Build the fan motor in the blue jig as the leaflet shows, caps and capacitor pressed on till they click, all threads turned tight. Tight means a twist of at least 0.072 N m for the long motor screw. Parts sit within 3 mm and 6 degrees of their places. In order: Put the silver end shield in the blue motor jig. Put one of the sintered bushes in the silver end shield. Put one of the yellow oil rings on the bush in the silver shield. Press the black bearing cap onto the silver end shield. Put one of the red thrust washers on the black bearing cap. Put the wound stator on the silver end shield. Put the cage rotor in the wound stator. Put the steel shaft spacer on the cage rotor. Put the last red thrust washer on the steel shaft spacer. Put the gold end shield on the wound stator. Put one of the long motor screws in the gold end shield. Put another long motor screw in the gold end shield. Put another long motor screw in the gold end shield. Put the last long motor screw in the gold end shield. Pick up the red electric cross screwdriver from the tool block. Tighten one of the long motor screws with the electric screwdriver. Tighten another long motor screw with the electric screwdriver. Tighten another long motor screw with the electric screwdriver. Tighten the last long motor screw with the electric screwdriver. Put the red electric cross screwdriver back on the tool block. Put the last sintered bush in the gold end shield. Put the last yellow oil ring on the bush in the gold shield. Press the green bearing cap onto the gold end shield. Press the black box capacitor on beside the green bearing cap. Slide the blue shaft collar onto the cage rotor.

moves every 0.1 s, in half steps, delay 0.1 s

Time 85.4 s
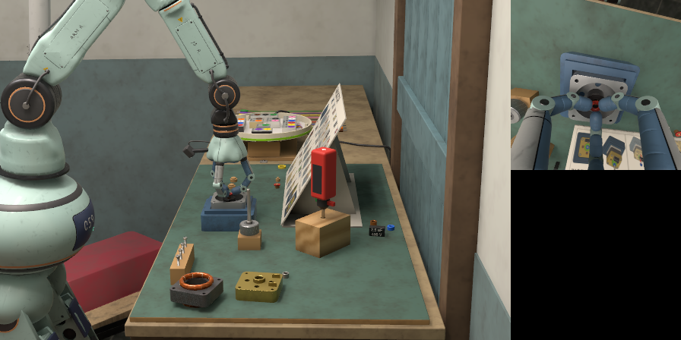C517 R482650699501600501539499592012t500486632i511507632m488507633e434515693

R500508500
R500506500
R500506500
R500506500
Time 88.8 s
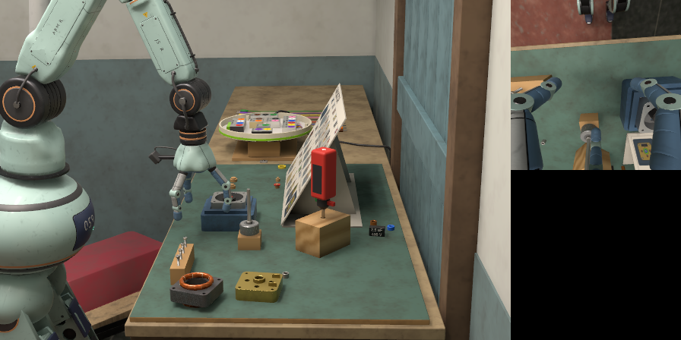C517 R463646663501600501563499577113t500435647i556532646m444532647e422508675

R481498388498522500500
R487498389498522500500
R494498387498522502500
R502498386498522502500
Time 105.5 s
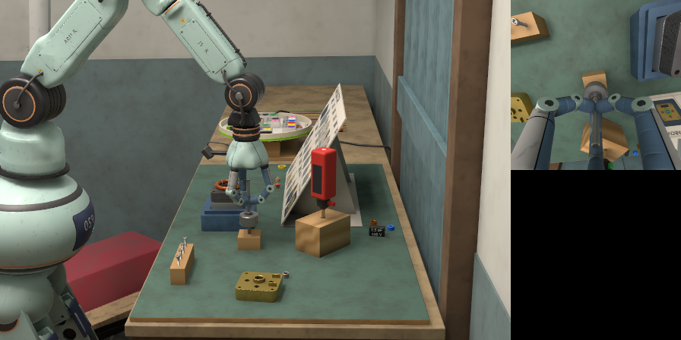C517 R494639661500600500568500573002t500491632i507504632m492505632e432515677

R481428555t500516487i481489481m521487479
R473438580
R468450596
R467464602
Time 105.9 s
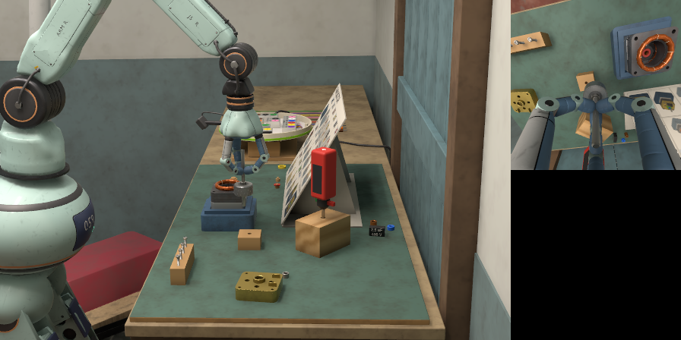C517 R490625674500600499568500573002t500491632i507504632m492505632e421506685

R467474602
R470488590
R476500574
R484522547
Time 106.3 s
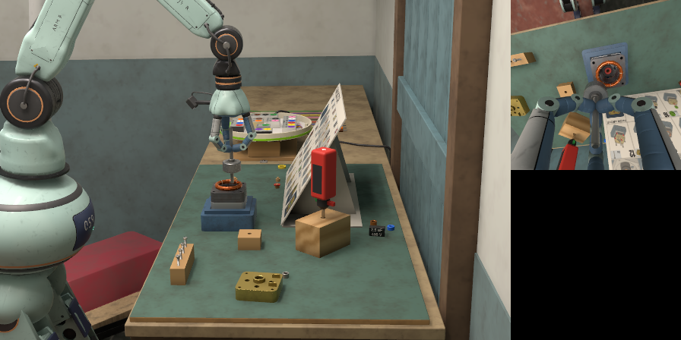C517 R483621695500600499568501573002t500491632i508504632m492505632e416503691

R492540523
R499540506
R500528500
R500512500
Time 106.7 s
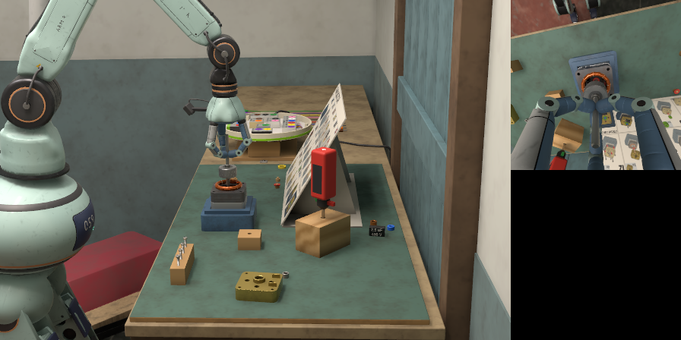C517 R482628699500600499568501573002t500491632i508504632m492505632e420505693

hold
hold
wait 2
R500502500m520487480
R500506500
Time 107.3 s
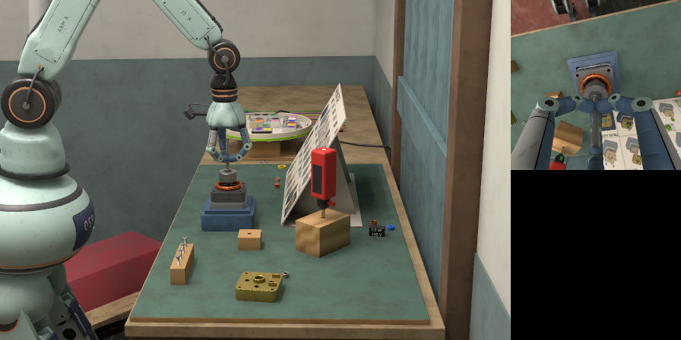C517 R482629699500600500568500573002t500491632i508504632m492505632e420506693

R500508500
R502506500
R502506502
R500508502
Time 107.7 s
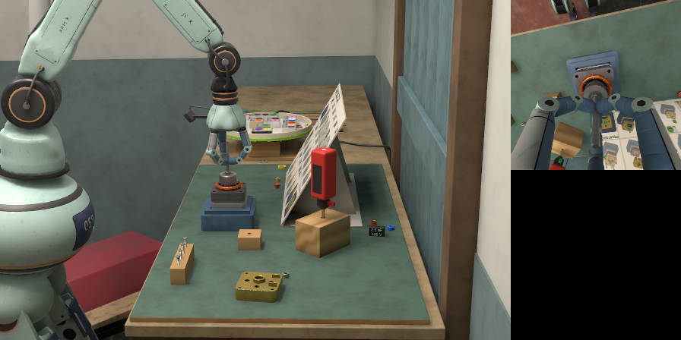C517 R482631699500600500568500573002t500491632i507504632m492505632e422506693

R500510500
R500510500
R500508500
R500508500
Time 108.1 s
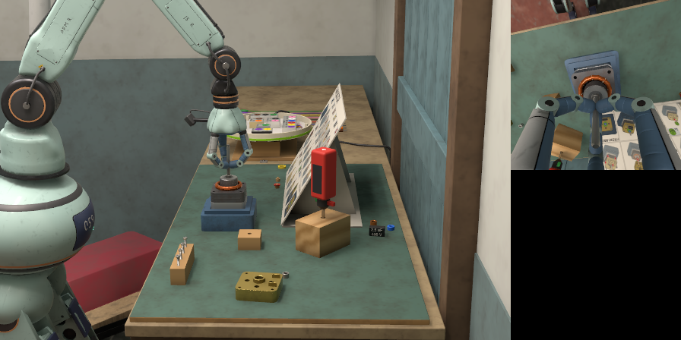C517 R482634700500600500568500573002t500491632i507504632m492505632e423507693

R500508500
R500510500
R498510500
R498508500
